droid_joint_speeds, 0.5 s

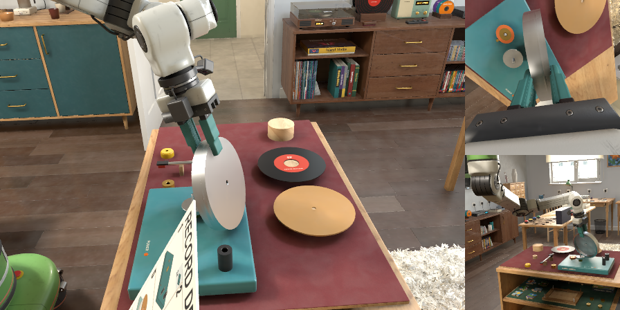R joints -11 63 75 82 -48 -87 45, 844 -307 210, 30 -10 -95, 90 -31 31, 27. Torso joints 558. Base. Camera 869 -949 562, 3 87 -50, 100 -5 -3

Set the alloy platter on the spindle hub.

[-0.43, -0.23, 0.48, 0.85, 0.81, 0.18, -0.52, 1.00, 0.000, 0.000, 0.000, 0.000]
